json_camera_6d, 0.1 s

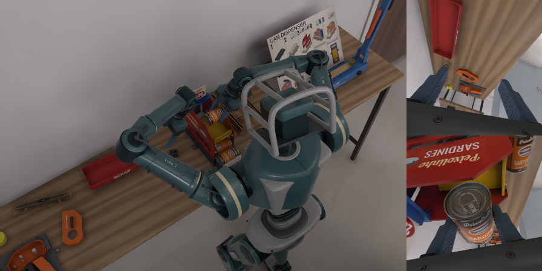R 56 -86 1701, -45 64 62, 57 74 -36, 52. L -153 2 1568, -45 65 61, 57 74 -37, 78. Base. Camera 1582, -4 -58 -82
{"right": {"position": [0.056, -0.086, 1.701], "rotation": [0.689, -0.187, 0.700, 0.566, 0.742, -0.359], "gripper": 0.052}, "left": {"position": [-0.153, 0.002, 1.568], "rotation": [0.691, -0.182, 0.699, 0.568, 0.736, -0.370], "gripper": 0.078}, "base": [0.000, 0.000, 0.000]}

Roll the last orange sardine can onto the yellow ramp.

{"right": {"position": [0.051, -0.067, 1.724], "rotation": [0.688, -0.187, 0.701, 0.566, 0.743, -0.358], "gripper": 0.042}, "left": {"position": [-0.153, 0.002, 1.568], "rotation": [0.691, -0.182, 0.699, 0.567, 0.736, -0.370], "gripper": 0.078}, "base": [0.000, 0.000, 0.000]}
